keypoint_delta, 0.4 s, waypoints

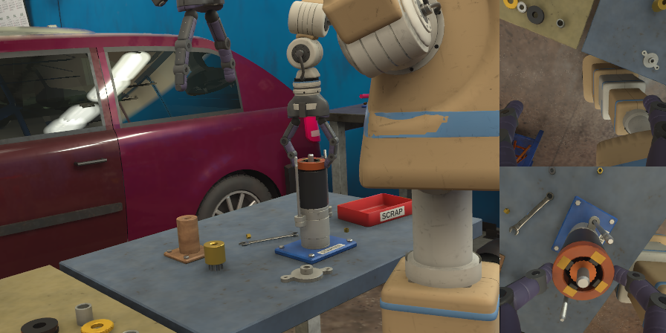R 116 263 1342, 0 100 0, 91 0 -41, 56, tips 0 -36 146, 0 36 146. L -67 44 929, 0 100 0, 43 0 90, 126, tips 0 75 146, 0 -74 147. Base. Camera 470, -1 19 98, 100 7 0

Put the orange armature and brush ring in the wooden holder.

R500491500514500494486500506t500528492i500460486 L500500500 B500500500
